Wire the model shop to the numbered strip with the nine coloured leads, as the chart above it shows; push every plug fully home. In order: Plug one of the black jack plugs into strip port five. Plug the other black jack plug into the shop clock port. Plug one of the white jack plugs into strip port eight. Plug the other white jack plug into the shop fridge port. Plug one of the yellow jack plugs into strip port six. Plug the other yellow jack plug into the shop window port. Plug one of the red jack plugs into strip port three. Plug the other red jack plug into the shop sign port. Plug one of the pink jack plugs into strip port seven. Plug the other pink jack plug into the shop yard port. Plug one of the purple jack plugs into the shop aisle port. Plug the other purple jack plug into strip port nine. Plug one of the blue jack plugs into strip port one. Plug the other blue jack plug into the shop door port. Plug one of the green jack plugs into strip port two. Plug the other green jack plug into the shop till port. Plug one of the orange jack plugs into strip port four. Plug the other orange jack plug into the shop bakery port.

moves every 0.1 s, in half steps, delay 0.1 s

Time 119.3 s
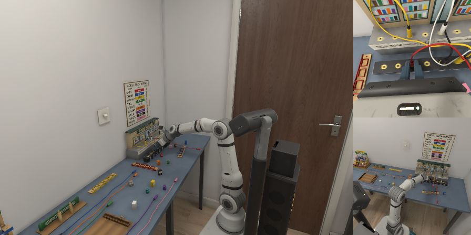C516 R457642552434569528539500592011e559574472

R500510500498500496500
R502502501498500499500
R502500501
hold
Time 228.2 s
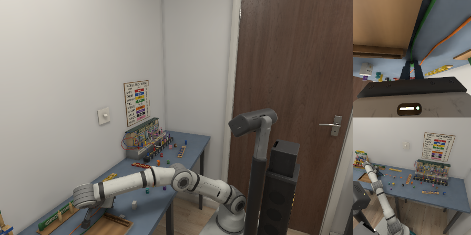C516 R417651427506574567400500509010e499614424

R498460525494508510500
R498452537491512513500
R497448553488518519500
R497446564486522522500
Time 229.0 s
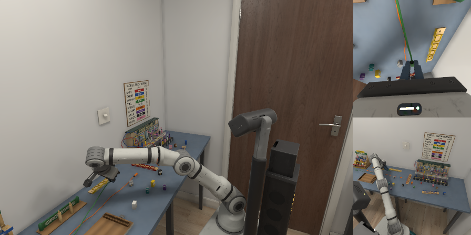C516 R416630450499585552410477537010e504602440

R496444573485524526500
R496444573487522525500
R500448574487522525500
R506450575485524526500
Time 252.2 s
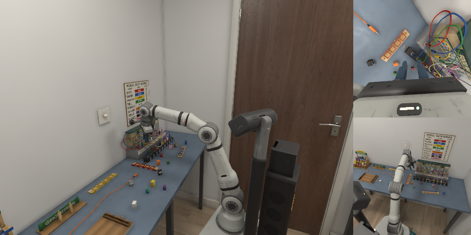C516 R447611517489595530454469583026e539579470

R480514435510476473500
R481522438511478472500
R483532441511478472500
R484540444513476473500
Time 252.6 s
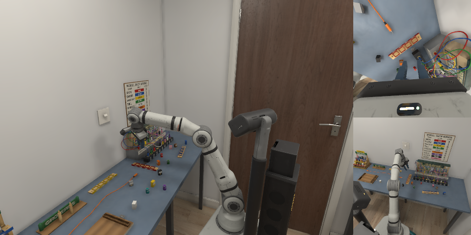C516 R442615501505592538432475569026e529583464

R484546447512476474500
R484550447510476473500
R485552450511476472500
R485552450511476472500
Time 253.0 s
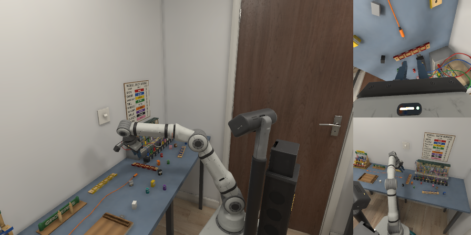C516 R439626490515586548417485554026e522586459

R485548453510478473500
R488544456511480476500
R489536465507484481500
R491528473505488484500
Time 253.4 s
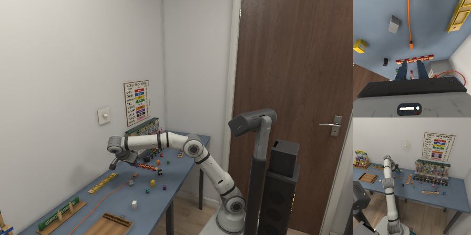C516 R436635481522579557408497540026e516591453

R495516485503494492500
hold
hold
hold
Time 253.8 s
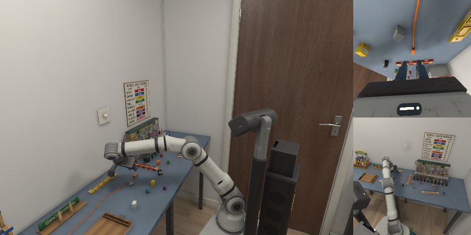C516 R435638479524578558407500537026e514592452

hold
R502512508500502500500
R502528516500504500500
R501542520500506500500
R500546519500508500500
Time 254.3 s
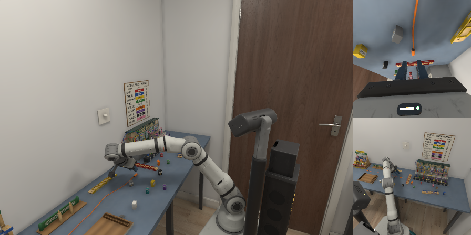C516 R435642481525578558408500539026e514592453

R499544516500506500500
R499538509
R502526501
R500516500
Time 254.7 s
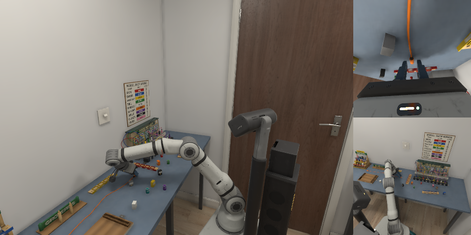C516 R435650484527578557409500542026e512593454

R500508500
hold
R500506500500502500474
hold
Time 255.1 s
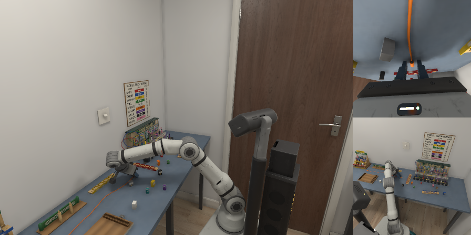C516 R435651484527578557409500542026e512593454

hold
hold
hold
hold
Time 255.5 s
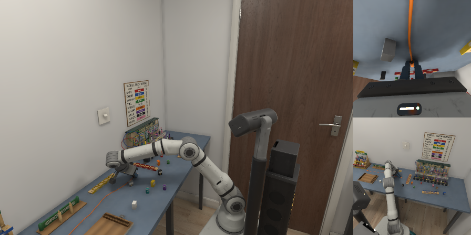C516 R436651483528577557410500543011e512593454

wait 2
R498490506498500503500
R498472511498502506500
R503450518497508512500
R503436525494512517500
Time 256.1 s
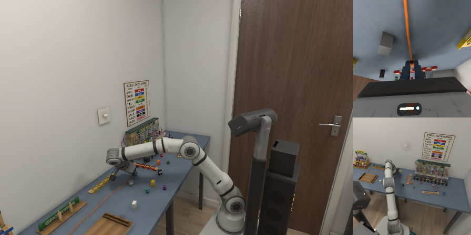C516 R435646485525580555411497545011e514592455

R504424538490516522500
R502418544490520527500
R504414550489522528500
R505414551489522528500
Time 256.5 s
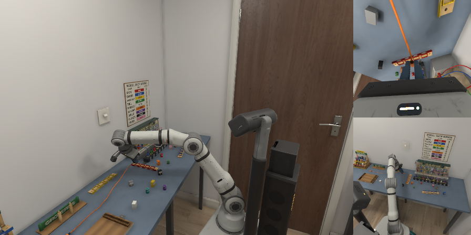C516 R436629494516587546420485558011e519588461

R505414551489522528500
R504416553491522530500
R504416553489522531500
R510418551488522530500
